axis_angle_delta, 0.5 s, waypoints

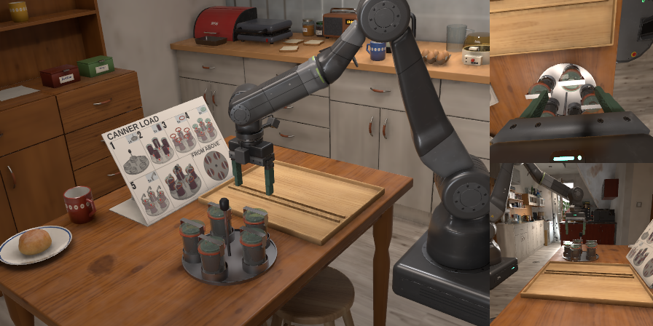R 518 202 939, 0 0 -100, -100 -1 0, 92. Base. Camera -292 1112 1536, 62 -68 -40, -76 -65 -8

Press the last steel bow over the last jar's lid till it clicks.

position: -0.1 -0.1 9.1; rotation: -0.47 0.88 -0.02 0.2
base: 0.0 0.0 0.0
